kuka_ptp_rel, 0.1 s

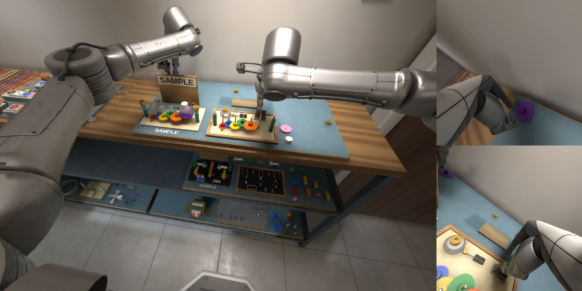R joints 84 44 -74 111 55 -85 88, 677 -42 939, -1 0 -100, 100 -1 -1, 9, tips 16 32 134, 17 69 136, 7 48 77, -11 44 71. L joints 84 41 -75 58 56 -91 94, 849 335 932, 0 0 -100, -50 -86 0, 11, tips 15 -31 135, 17 -70 136, 7 -47 80, -11 -44 71. Torso joints 597. Base. Camera 136 13 1295, 67 11 -74, 16 -99 0

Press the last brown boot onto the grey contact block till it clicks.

R: PTP_REL {A1 -0.40, A2 -0.13, A3 -0.47, A4 -0.15, A5 -0.56, A6 0.44, A7 0.18}
R: GRIP(9.4)
R: SET_middle({middle_x 0.8, middle_y -0.2, middle_z 1.3})
L: PTP_REL {A1 0.03, A2 -0.16, A3 -0.05, A4 -0.34, A5 0.03, A6 0.10, A7 -0.14}
L: GRIP(11.4)
